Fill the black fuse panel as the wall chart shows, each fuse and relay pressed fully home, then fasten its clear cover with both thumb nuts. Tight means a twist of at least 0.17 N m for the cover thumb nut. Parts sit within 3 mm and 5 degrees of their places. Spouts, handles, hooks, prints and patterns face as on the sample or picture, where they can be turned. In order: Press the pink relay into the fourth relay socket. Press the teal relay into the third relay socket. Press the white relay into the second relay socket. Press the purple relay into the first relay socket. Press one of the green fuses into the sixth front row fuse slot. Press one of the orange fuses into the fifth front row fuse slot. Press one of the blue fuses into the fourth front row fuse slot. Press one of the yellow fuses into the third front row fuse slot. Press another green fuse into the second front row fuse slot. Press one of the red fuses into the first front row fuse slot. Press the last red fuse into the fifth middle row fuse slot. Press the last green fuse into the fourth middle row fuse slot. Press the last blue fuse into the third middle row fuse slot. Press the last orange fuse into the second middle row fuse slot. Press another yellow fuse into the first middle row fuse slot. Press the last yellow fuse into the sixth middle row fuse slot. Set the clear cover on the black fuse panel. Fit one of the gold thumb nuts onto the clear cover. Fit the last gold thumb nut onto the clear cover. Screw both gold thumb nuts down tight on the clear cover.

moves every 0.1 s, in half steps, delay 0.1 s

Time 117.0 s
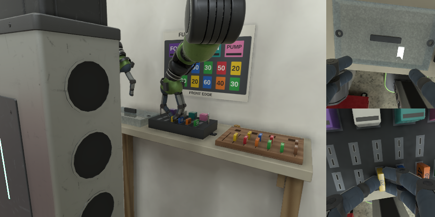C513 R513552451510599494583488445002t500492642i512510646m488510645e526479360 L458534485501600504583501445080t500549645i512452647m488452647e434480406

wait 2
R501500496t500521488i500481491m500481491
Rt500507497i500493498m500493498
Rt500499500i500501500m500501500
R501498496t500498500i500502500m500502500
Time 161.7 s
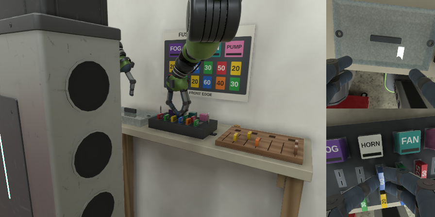C513 R519550459508599494582490444002t500492644i512511646m488511646e527477367 L458534485501600504583501445080t500549645i512452647m488452647e434480406

R501512496
R501522496
R501528496
R501530496
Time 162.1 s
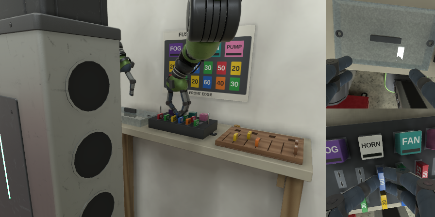C513 R519551459508600494582490444002t500492643i512511646m488511646e527477368 L458533485501600504583501445080t500549645i512452647m488452647e434480406

R501530496t500528482i500476488m500476488
hold
R501512496
R501504496
R501502496
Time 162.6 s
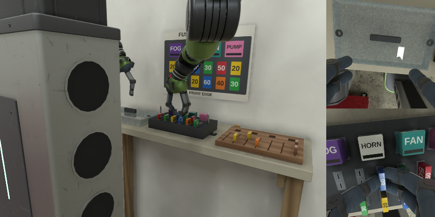C513 R519552459508600495582490444002t500493643i512511646m488512646e527477368 L458533484501600504583501445080t500550645i512452647m488452647e434480407

hold
hold
hold
R501502496t500521488i500481491m500481491
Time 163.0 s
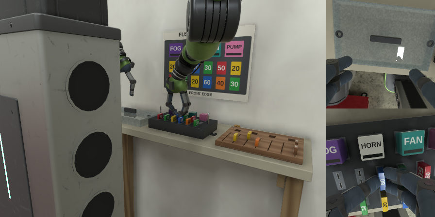C513 R519552459508599494582490444002t500492643i512511646m488512646e527477368 L459534485501600504583501445080t500549645i512452647m488452647e434480407

R501500496t500508497i500493498m500493498
Rt500499500i500501500m500501500
R501498496t500498500i500502500m500502500
R503486496i500502500m500502500
R505472493
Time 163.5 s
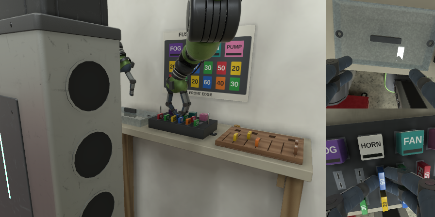C513 R519552459508599494582490444006t500490644i512513646m488513646e527477367 L458534485501600504583501445080t500549645i512452647m488452647e434480406

R520458477
R540452458t500501499
R562456436502500502500t500498500
R579464420t500496501i500501500m500501500
